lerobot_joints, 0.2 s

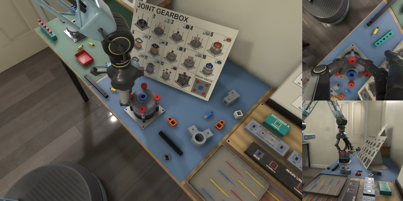R joints 9 34 -15 116 15 32 -67, 605 -212 123, 0 0 -100, 84 54 0, 28, tips 0 -27 176, 30 100 174, 0 24 177, -30 99 174. Torso joints 537. Camera 333 -525 746, 41 31 -86, 58 -81 -2
{"j1.pos": 9.1, "j2.pos": 33.8, "j3.pos": -14.8, "j4.pos": 115.7, "j5.pos": 15.1, "j6.pos": 32.2, "j7.pos": -67.2, "grip.pos": 18, "thumb_x.pos": 0.0, "thumb_y.pos": -27.0, "thumb_z.pos": 175.6, "index_x.pos": 30.3, "index_y.pos": 99.6, "index_z.pos": 173.9, "middle_x.pos": 0.0, "middle_y.pos": 23.9, "middle_z.pos": 177.3, "ring_x.pos": -30.3, "ring_y.pos": 98.9, "ring_z.pos": 173.8, "t1.pos": 537.0}

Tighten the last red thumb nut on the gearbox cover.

{"j1.pos": 9.1, "j2.pos": 33.8, "j3.pos": -14.9, "j4.pos": 115.7, "j5.pos": 15.1, "j6.pos": 32.3, "j7.pos": -67.2, "grip.pos": 19, "thumb_x.pos": 0.0, "thumb_y.pos": -27.2, "thumb_z.pos": 175.5, "index_x.pos": 30.3, "index_y.pos": 116.1, "index_z.pos": 163.1, "middle_x.pos": 0.0, "middle_y.pos": 25.0, "middle_z.pos": 177.2, "ring_x.pos": -30.3, "ring_y.pos": 116.4, "ring_z.pos": 162.9, "t1.pos": 537.0}
